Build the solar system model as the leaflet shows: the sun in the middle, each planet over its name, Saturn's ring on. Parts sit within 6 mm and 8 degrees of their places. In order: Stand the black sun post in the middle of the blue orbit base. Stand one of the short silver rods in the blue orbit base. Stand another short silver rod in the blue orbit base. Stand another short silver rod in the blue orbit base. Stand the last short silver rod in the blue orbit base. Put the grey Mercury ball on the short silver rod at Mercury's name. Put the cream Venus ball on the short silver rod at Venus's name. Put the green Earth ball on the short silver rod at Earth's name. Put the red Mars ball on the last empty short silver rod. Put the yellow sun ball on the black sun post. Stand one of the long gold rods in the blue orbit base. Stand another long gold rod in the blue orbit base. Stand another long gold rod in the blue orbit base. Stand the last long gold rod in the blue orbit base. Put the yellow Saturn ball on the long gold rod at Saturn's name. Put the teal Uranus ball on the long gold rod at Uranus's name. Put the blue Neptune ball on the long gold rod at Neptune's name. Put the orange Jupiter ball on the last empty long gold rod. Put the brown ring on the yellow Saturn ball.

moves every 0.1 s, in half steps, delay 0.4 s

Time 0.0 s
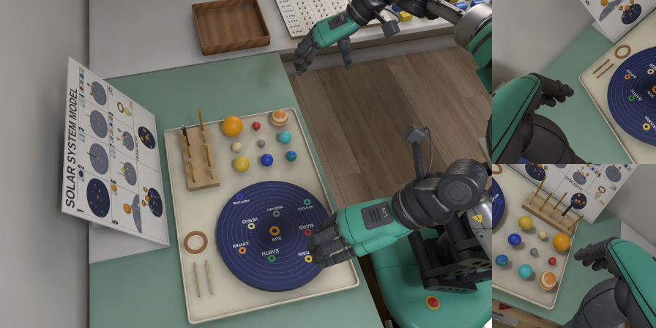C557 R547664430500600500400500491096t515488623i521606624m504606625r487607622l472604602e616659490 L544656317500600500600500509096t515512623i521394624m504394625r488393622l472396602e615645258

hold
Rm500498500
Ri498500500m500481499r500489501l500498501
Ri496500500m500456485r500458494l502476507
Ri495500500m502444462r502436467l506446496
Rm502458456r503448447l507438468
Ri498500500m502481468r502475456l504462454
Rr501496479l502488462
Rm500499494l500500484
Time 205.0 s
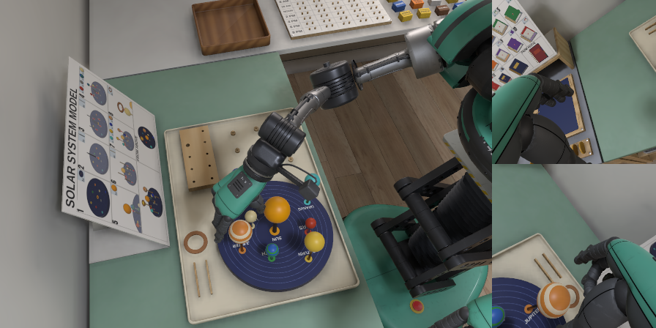C557 R496679336500600500417500445067t515492624i517602625m505546588r490540566l479539560e553667418 L576645281500600500594500533096t515512623i521394624m504394625r488393622l472396602e657640242

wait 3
R492494502500498500500t499511502i499489502
R481490507500496500500t499516502i499483502
R464492510500492500500t500516501i500484501
R450500514500488500500t500511500i500488500
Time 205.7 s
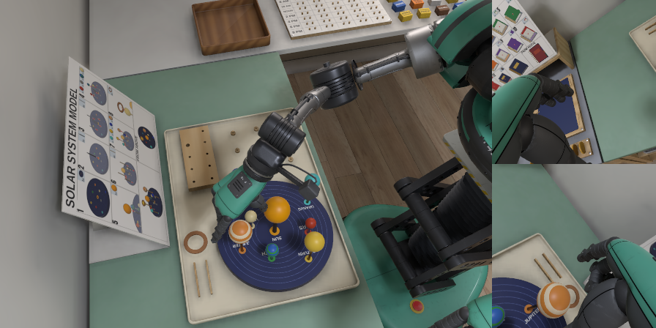C557 R496679336500600500417500445072t516488623i516606624m506543574r490540566l479539560e553667418 L576645281500600500594500533096t515512623i521394624m504394625r488393622l472396602e657640242

R436514518500482500500t500510500i500489500
R427530519500478500500t500503500i500498500
R427546519500476500500t501513499i501490499m500500499r500500499l500500499
R434560519501474502500t500501500i500498500m500501500r500500501l501500500
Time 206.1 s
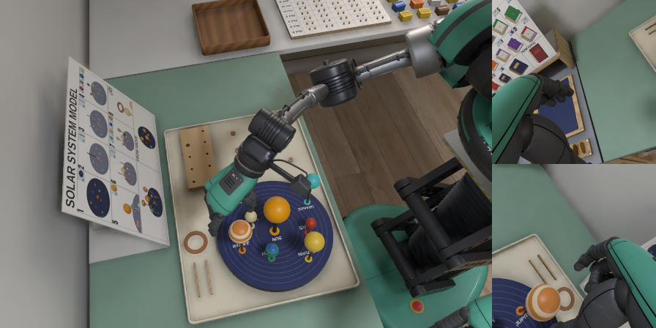C557 R491678338501600500419501441048t515504625i515589625m506543574r490540566l479539560e552666417 L576645281500600500594500533096t515512623i521394624m504394625r488393622l472396602e657640242

R447574516499476503500t500503500i500496500
R458582512499480503500t500507499i500492499r499500500
R472586508498484501500t501522496i502478496m500500497r500500497l500501498
R480582505498486501500t500501500i500499500m500499500r500500499l499500500
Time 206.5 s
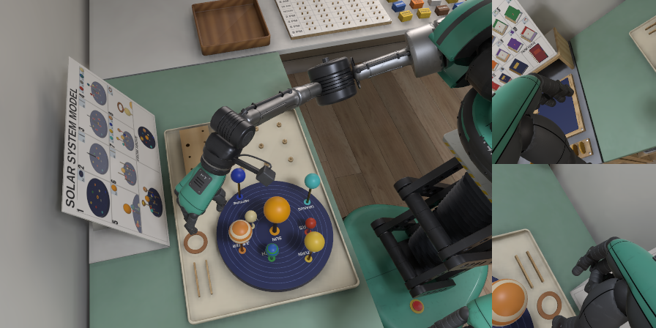C557 R477685342502600501429502430033t516514624i515579625m506543574r490540565l478539559e551662415 L576645281500600500594500533096t515512623i521394624m504394625r488393622l472396602e657640242

R489572505i499509501r500500501l500500501
R494558501501494502500t499488502m500500502
R498542501
R500530500
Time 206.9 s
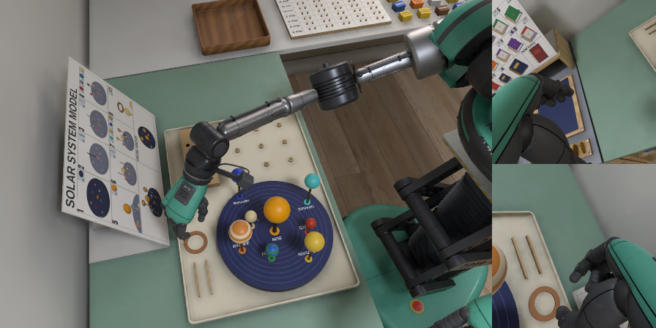C557 R470701344501600501439501421014t516526623i516565623m506544572r490540565l479539558e551662411 L576645281500600500594500533096t515512623i521394624m504394625r488393622l472396602e657640242

R500516500
hold
hold
hold
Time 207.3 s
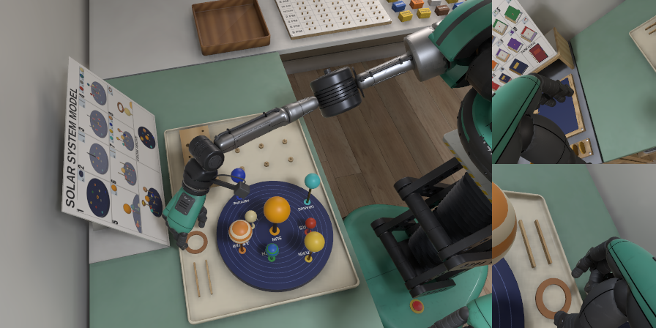C557 R469712345501600501442501418031t515516625i515578625m506544574r490540566l479539560e552664408 L576645281500600500594500533096t515512623i521394624m504394625r488393622l472396602e657640242

R500512500
R500526500
R500532500
R500526500
R500516500
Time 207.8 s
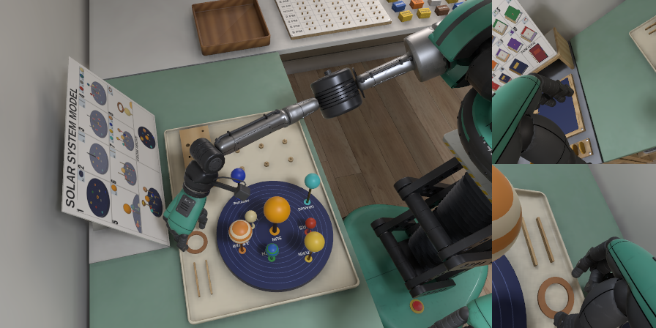C557 R468714345500600501442501418031t515515625i515578625m506544574r490540566l479539560e552664408 L576645281500600500594500533096t515512623i521394624m504394625r488393622l472396602e657640242

hold
hold
hold
hold
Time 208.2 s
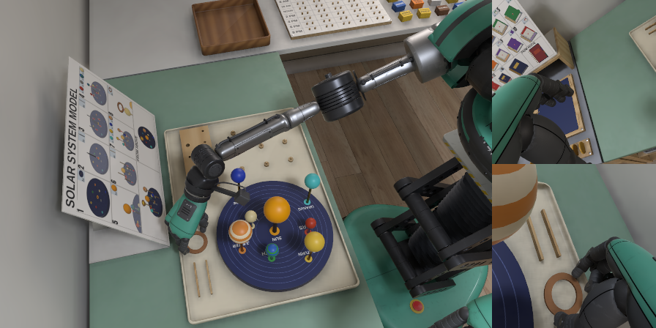C557 R468720345501600501442501418031t515515625i515578625m506544574r490540566l479539560e553665406 L576645281500600500594500533096t515512623i521394624m504394625r488393622l472396602e657640242

Rt500507500i500495500
hold
R500502500t500507500
Rt500505500i500495500
Rt500505500
Rt500500499i500496500
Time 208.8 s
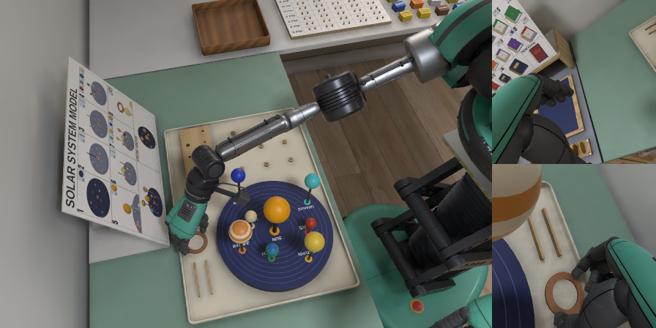C557 R468720345500600501442501418030t515516625i515578625m506544574r490540566l479539560e553665406 L576645281500600500594500533096t515512623i521394624m504394625r488393622l472396602e657640242

Rt500504499i500497500l500500499
R501502502t501508498i501493499m500500497r500500497l500500498
R501502502l501500497
Rm500500497r500500497
Rm500500497r500500497l501501497
Rm500500497r500500497
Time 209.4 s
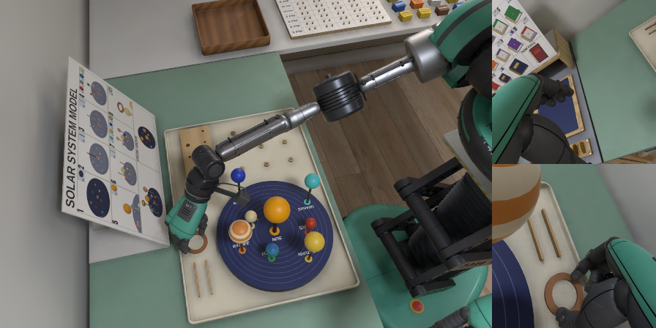C557 R468720345500600501442501418024t515521624i515574625m506544574r490540566l479539560e553665406 L576645281500600500594500533096t515512623i521394624m504394625r488393622l472396602e657640242

hold
R500498500m500500497r500500497l500500498
R500488500
R500476500m500500497r500501498l500501498
R500460500
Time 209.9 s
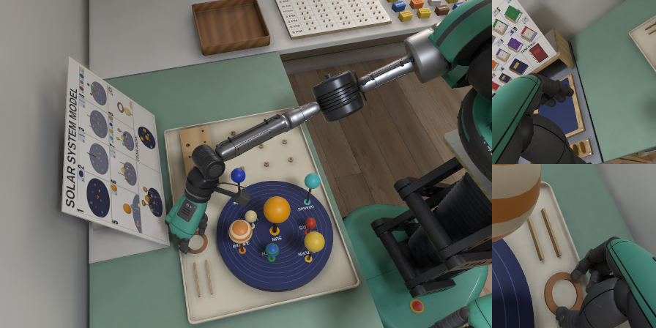C557 R468720345500600501442501418023t515521624i515575625m506544569r490540561l479540555e553665406 L576645281500600500594500533096t515512623i521394624m504394625r488393622l472396602e657640242

R502444499
R506422499m500501499r500501499l500501499
R512404497
R523392495
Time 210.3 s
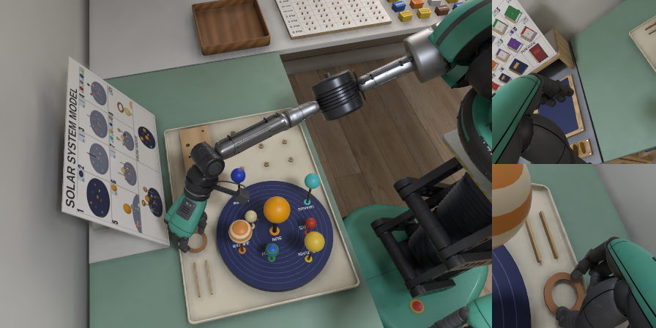C557 R468717345500600501442501418023t515521624i515575625m506544566r490541559l479540553e553665407 L576645281500600500594500533096t515512623i521394624m504394625r488393622l472396602e657640242

R532388494
R549392491500498500500
R561400488
R579416484
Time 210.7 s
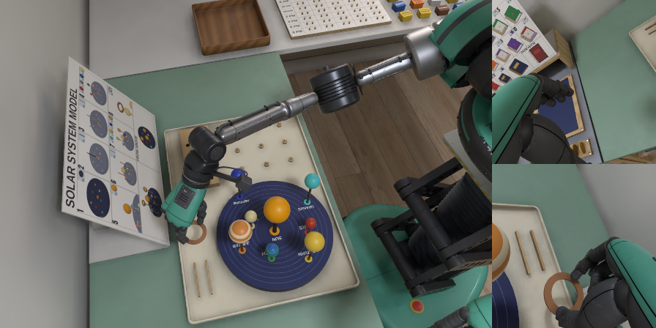C557 R470701344500600501442501418024t515521624i515575625m506545564r490542558l478542552e551663410 L576645281500600500595500533096t515512623i521394624m504394625r488393622l472396602e657640242

R593430483501498497500e500506523
R607452479e505516523
R613470477501496497500e509522518
R619490476
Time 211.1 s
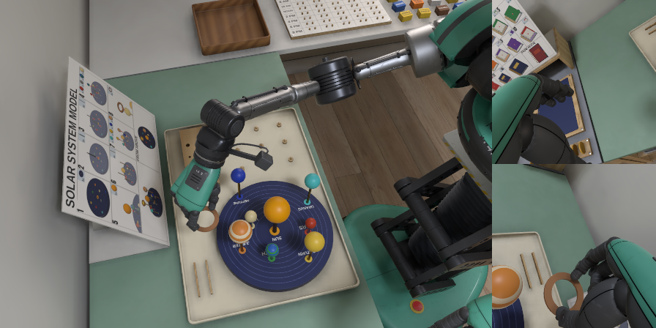C557 R480680342499600501443500418024t515521624i515575625m506545564r490542558l478542552e550661415 L576645281500600500594500533096t515512623i521394624m504394625r488393622l472396602e657640242

R617502477
R617518477
R613528477501498497500
R602534479
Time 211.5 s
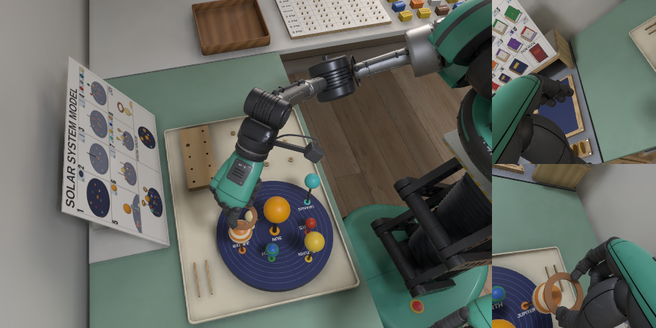C557 R500671338499600501444500417024t515521624i515575625m506545564r490542558l478542552e551664419 L576645281500600500595500533096t515512623i521394624m504394625r488393622l472396602e657640242

R584532484
R561530488
R540524492499498498500
R518514496
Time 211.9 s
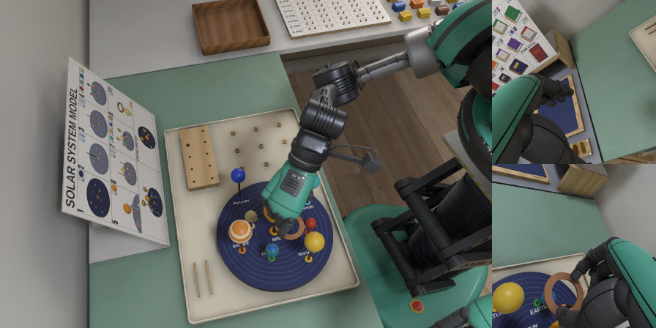C557 R523674333499600501444500417024t515521624i515575625m506545564r490542558l478542552e555671421 L576645281500600500594500533096t515512623i521394624m504394625r488393622l472396602e657640242

hold
hold
hold
R500502500499500498500
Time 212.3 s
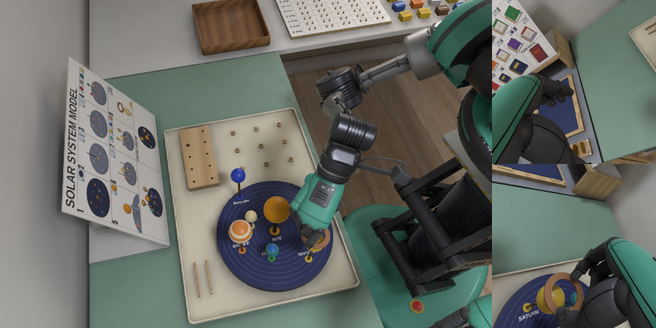C557 R534680331500600500445500417024t515521624i515575625m506545564r490542558l478542552e558677421 L576645281500600500594500533096t515512623i521394624m504394625r488393622l472396602e657640242

R500506500498500497500
R499510503497500495500
R498510504497500495500
R497510502497500495500
R498510501
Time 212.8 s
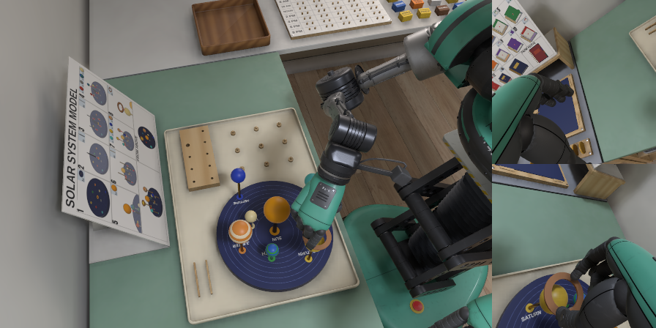C557 R534680331501600500445500416024t515521624i515575625m506545564r490542558l478542552e558677422 L576645281500600500594500533096t515512623i521394624m504394625r488393622l472396602e657640242

R500512500496500498500
R501514502
R501516502
R500514500r500501499
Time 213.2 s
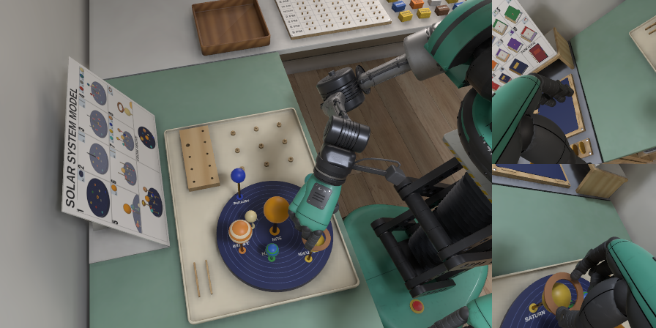C557 R534683331504600498445501416024t515521624i515575625m506545564r490542558l478542552e559679423 L576645281500600500594500533096t515512623i521394624m504394625r488393622l472396602e657640242

Rt500505499i500495499m500499502r500500501l501499501
R500500500t500499500i500500499m500500506r500500504l501498503
Rt500495500i500503500m500501507r500497505l501498506
Rt500494500i500504500m500500506r500499507l500499504
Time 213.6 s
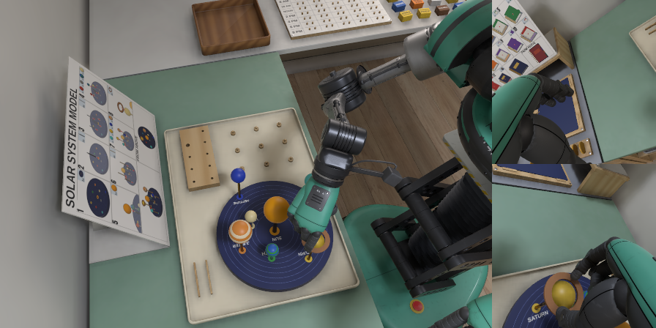C557 R534686331505600496445500416024t515521624i515575625m506545564r490542558l478542552e561680424 L576645281500600500594500533096t515512623i521394624m504394625r488393622l472396602e657640242

Rm500499505
Rl500500502
hold
R500492500
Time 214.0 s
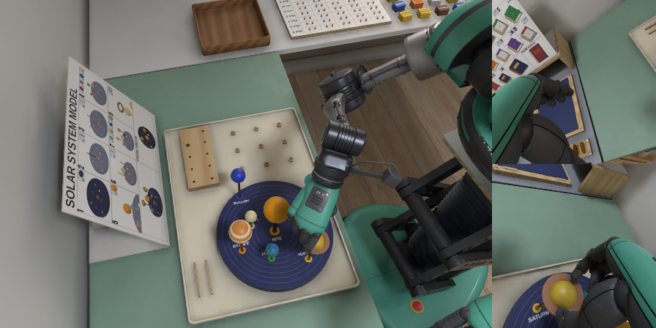C557 R534686331505600496445500416027t515519624i515576625m506545570r490540562l479539556e561681424 L576645281500600500594500533096t515512623i521394624m504394625r488393622l472396602e657640242

R500478500l500500501
R500470500
R500470500
R502478499
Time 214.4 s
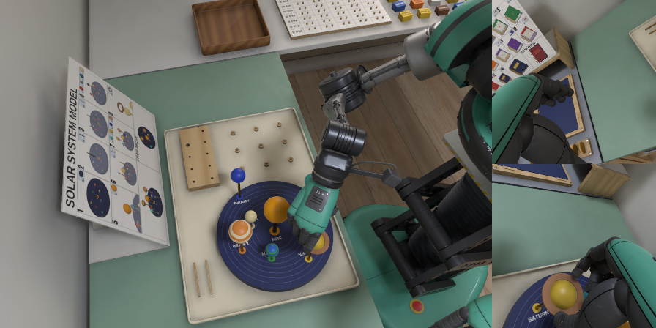C557 R534686331505600496445500416031t515515624i515578625m506543574r490541566l479539559e561681424 L576645281500600500594500533096t515512623i521394624m504394625r488393622l472396602e657640242

hold
hold
hold
hold
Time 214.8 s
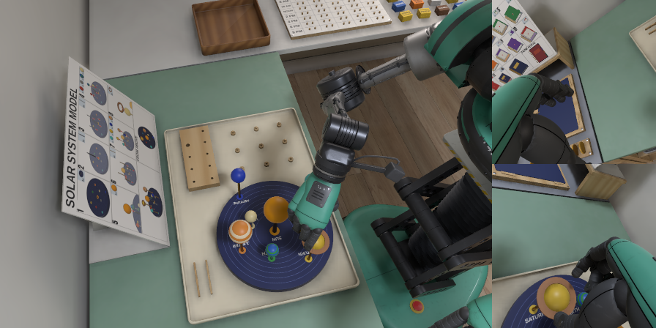C557 R534681331505600496445500416031t515515624i515578625m506543574r490541566l479539559e560679423 L576645281500600500594500533096t515512623i521394624m504394625r488393622l472396602e657640242

Rt500497501i501504501m500500504
Rt500489501i503512501m499505522
Rt500480500i506521500m499528543
Rt500477498i506521498m500552544
Rt500483498i506513499m501552528
Ri504507498m502538508
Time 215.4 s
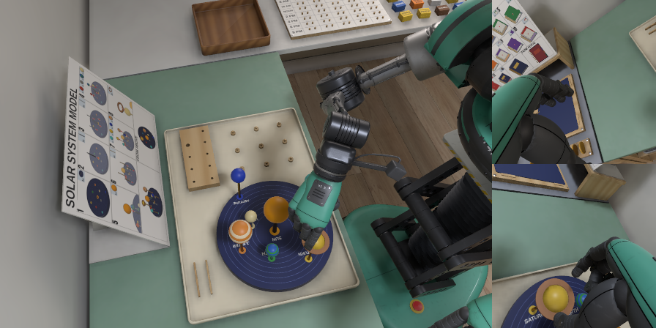C557 R534680331505600496445500416034t515513625i515581626m506543577r490541566l479539559e559678422 L576645281500600500594500533096t515512623i521394624m504394625r488393622l472396602e657640242

Ri502503499m501518500
hold
R500498500t500502501i500494501m500497500
R500494500501500502500t500507501i500487501m500489500
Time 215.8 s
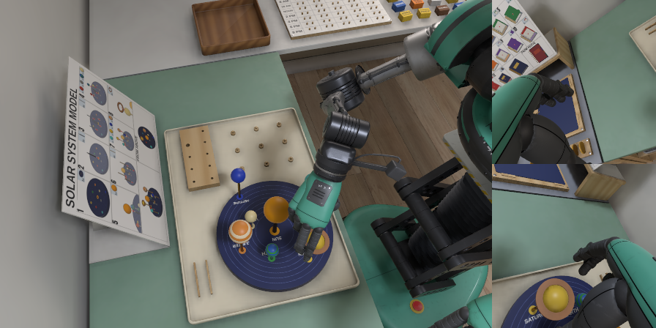C557 R534680331505600496445500416095t515489623i523604625m506594626r490541566l479539559e559678422 L576645281500600500594500533096t515512623i521394624m504394625r488393622l472396602e657640242

R500490500502500503500t500511501i500484501m500488500
R502490499503500505500t500513501i500488500m500488500
R504494500503500505500m500495500
R504500500504500507500t500505499m500495500
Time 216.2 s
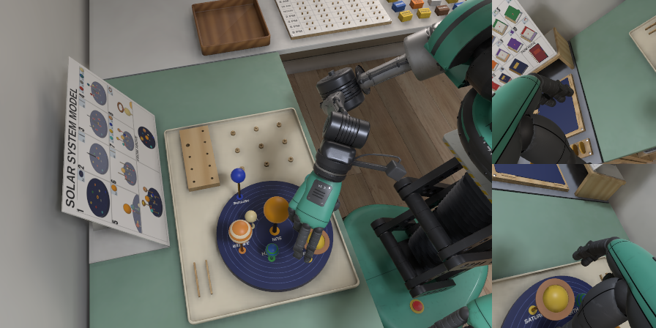C557 R534680331505600496445500416096t515489623i524602625m506603625r490541566l479539559e559678422 L576645281500600500594500533096t515512623i521394624m504394625r488393622l472396602e657640242

R503506498504500510500t500503498m500496500
R503508498505500511500t500499500i500497500m500496500
R503510498506500510500t500514500i500491500m500490499r500500498l500500498
R504510500506500510500t500501500i500500501m500499500r500499500l500499500
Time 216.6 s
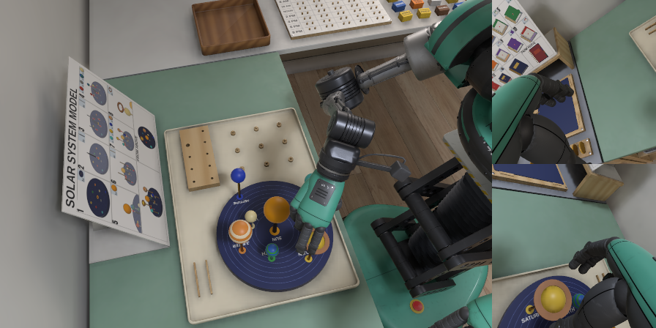C557 R534678331502600498445500416071t515503626i524587625m506591625r490541566l479539559e558677422 L576645281500600500594500533096t515512623i521394624m504394625r488393622l472396602e657640242

R503510498504500510500t500513499i500496500m500495499r500500499l500500499
R502510499502500508500t500496499i500505500m500505500r500500501l500500501
R500508500
R501506502501500502500m500504501
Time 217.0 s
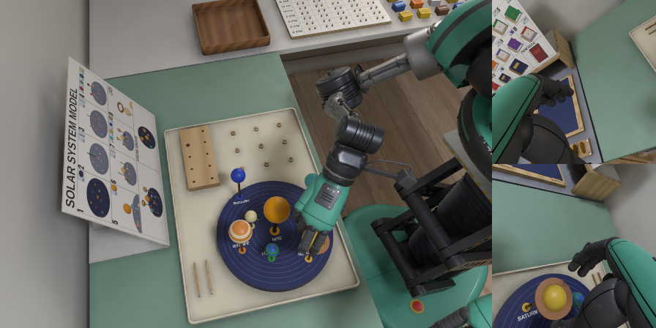C557 R535680330495600502445499416058t515510625i524582625m506583625r490541565l479539559e558677421 L576645281500600500594500533096t515512623i521394624m504394625r488393622l472396602e657640242

hold
hold
hold
R500512500
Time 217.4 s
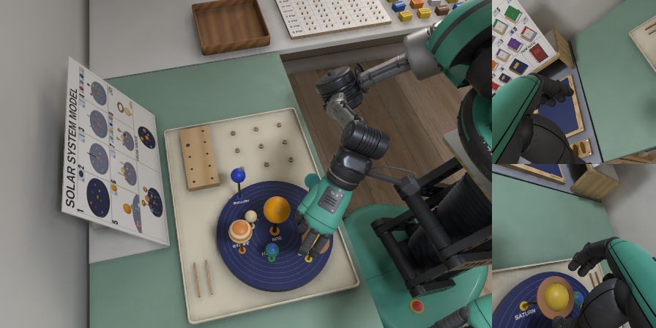C557 R535682330490599504445498416062t515509624i524586625m506586625r490540566l478539559e558677422 L576645281500600500594500533096t515512623i521394624m504394625r488393622l472396602e657640242

R500526500
R500534500
R500528500
R500518500
hold
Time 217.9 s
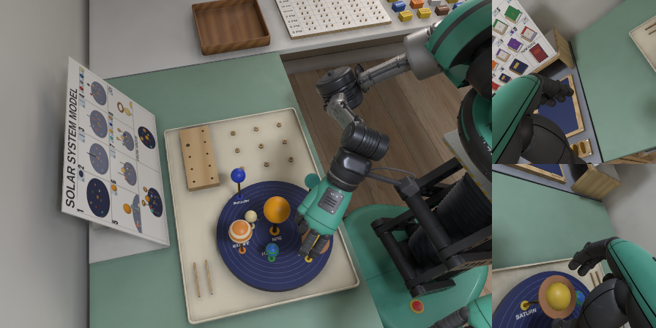C557 R535684330490599504445498416064t515508624i524586625m506587625r490540566l478539559e559678422 L576645281500600500594500533096t515512623i521394624m504394625r488393622l472396602e657640242

hold
Rt500505500i500497500m500497500
Rt500507500i500495500m500495500
Ri500495500m500495500
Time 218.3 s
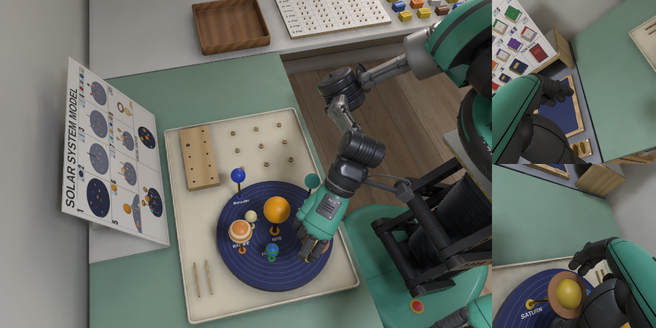C557 R535689330490599504445498416064t515508624i524586625m506587625r490540566l478539559e560680424 L576645281500600500594500533096t515512623i521394624m504394625r488393622l472396602e657640242

Rt500505500i500495500m500495500
Rt500499500i500495500m500495500
Rt500502500i500499500m500499500
Rt500505500r500500498l501500498
Rt500507500i500499500m500499499r500500497
Rl501500497
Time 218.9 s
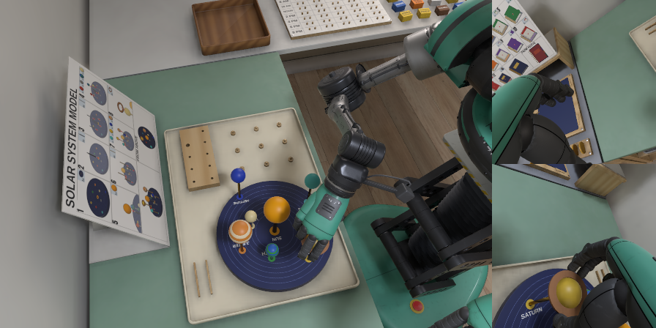C557 R535689330490599504445498416054t515513624i524582625m506582626r490540566l478539559e560680424 L576645281500600500594500533096t515512623i521394624m504394625r488393622l472396602e657640242

Rr500500497
Rl500501498
Rr499501498
R500498500
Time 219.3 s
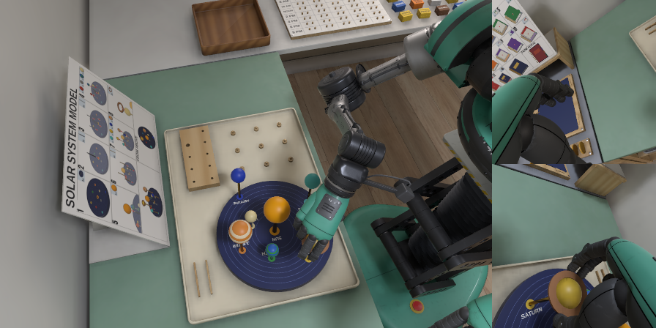C557 R535689330490599504445498416054t515513624i524581625m506582626r490540564l479539558e560680424 L576645281500600500594500533096t515512623i521394624m504394625r488393622l472396602e657640242

R500494500
R500490500
R502488499
hold
hold
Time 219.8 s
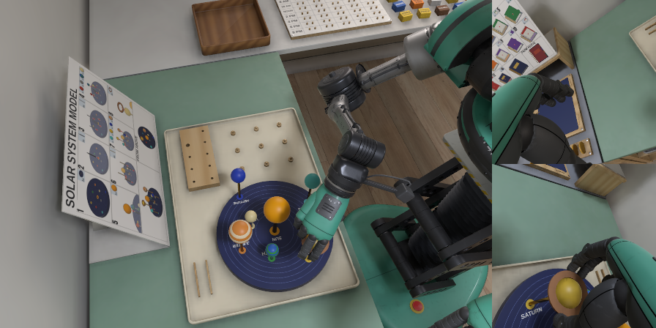C557 R535689330490599504445498416053t515513624i524581626m506582625r490541561l479540555e560680424 L576645281500600500594500533096t515512623i521394624m504394625r488393622l472396602e657640242

R500498500
hold
hold
R501490502500500496500
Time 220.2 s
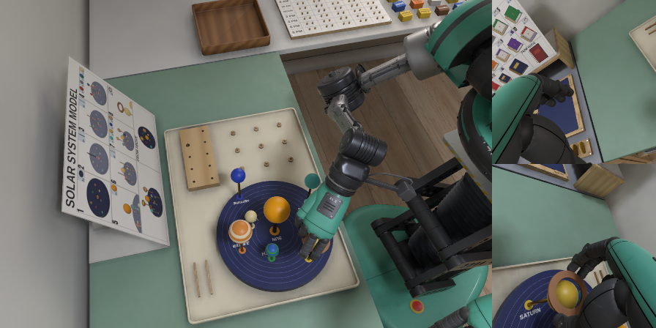C557 R535687330490599504445498416053t515513624i524581626m506582625r490541561l479540555e560679423 L576645281500600500594500533096t515512623i521394624m504394625r488393622l472396602e657640242

R499480503498500492500
R498474504494500487500
R497476502492500484500
R497486502493500485500
R498496504496500490500
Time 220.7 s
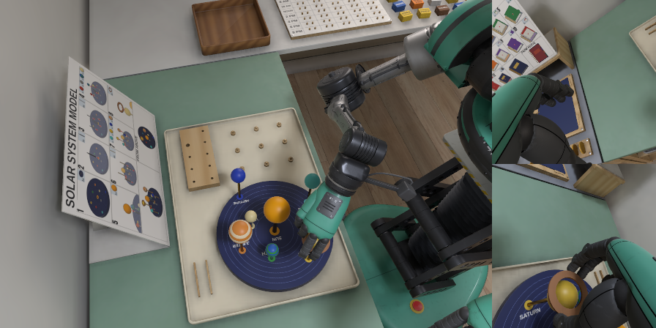C557 R535686330491599504445498416053t515513624i524581626m506582625r490541561l479540555e560679423 L576645281500600500594500533096t515512623i521394624m504394625r488393622l472396602e657640242

R499502503
hold
hold
hold
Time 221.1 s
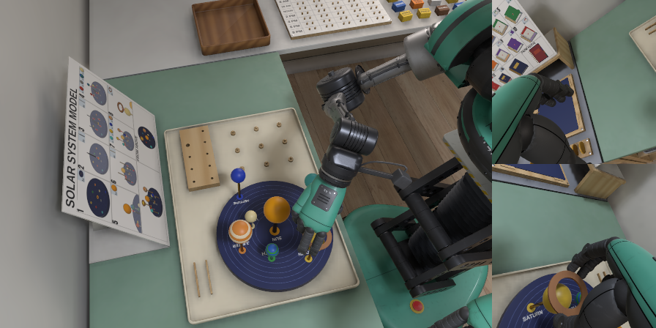C557 R535682331500600500445500416053t515513624i524581626m506582625r490541561l479540555e559678422 L576645281500600500594500533096t515512623i521394624m504394625r488393622l472396602e657640242

R500506500
R500512500499500498500
R498516501t501505500i499498500m500498500
R498516501497500499500
R501516502497500499500
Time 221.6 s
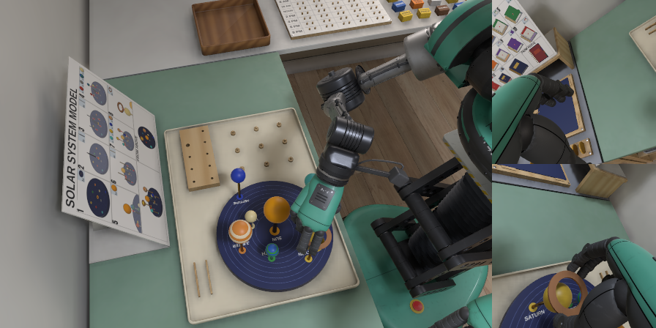C557 R535682331502600499445500416053t515513624i524581626m506582625r490541561l479540555e559679423 L576645281500600500594500533096t515512623i521394624m504394625r488393622l472396602e657640242

R501516502
R500514500
R500514500t500503500m500498500
R500510500t500501500i500499500m500499500
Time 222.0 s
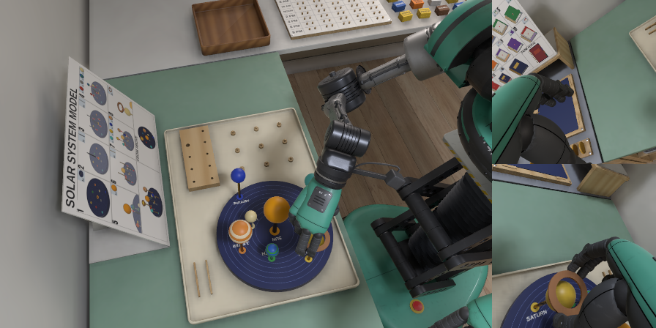C557 R534686331503600498445500416053t516513624i523582626m506582625r490541561l479540555e560680424 L576645281500600500594500533096t515512623i521394624m504394625r488393622l472396602e657640242

Rt500499500i500501500m500501500
Rt500499500i500502500m500502500
Rt500498500i500503500m500503500
Rt500497500i500503500m500503500
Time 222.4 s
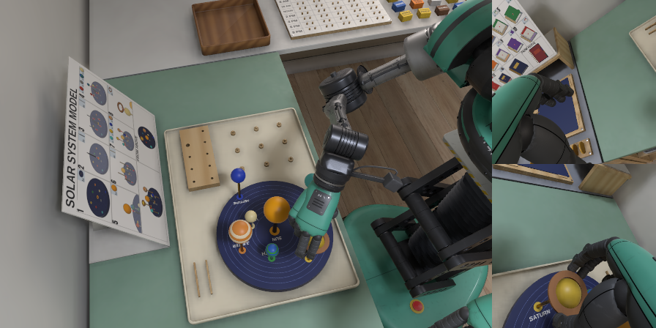C557 R534689331503600498445500416054t516513625i523582626m506582625r490541561l479540555e562681425 L576645281500600500594500533096t515512623i521394624m504394625r488393622l472396602e657640242

Rt500495500i500504500m500504500r500500501l500500501
Ri500502500m500502500r500500502l500500502
Rr500499503
Rr500499503l500500502
Rr500500502
